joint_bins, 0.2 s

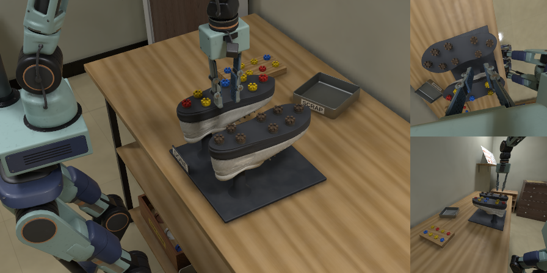R joints 13 16 -26 98 8 68 44, 412 -258 273, 1 1 -100, -100 -7 -1, 31. Torso joints 341. Base. Camera -14 -1314 1044, 26 74 -62, 93 -37 -6

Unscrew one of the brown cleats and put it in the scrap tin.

138 129 119 134 131 121 134 58 128 128 128 128
